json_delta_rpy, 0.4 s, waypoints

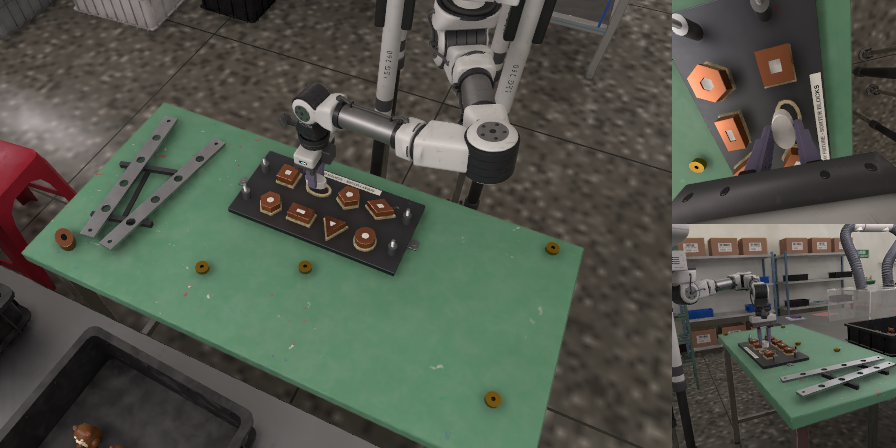R 477 -276 66, 1 0 -100, -97 25 -1, 28. Base. Camera 1272 -89 1023, -57 -10 -81, -18 98 0

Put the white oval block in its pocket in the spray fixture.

{"arm": {"position": {"x": -6.0, "y": 4.2, "z": -15.9}, "rotation": {"roll": 0.1, "pitch": 0.1, "yaw": 0.0}, "grip": 0.00}, "base": {"forward": -0.1, "left": 0.1, "turn_left": 0.0}}
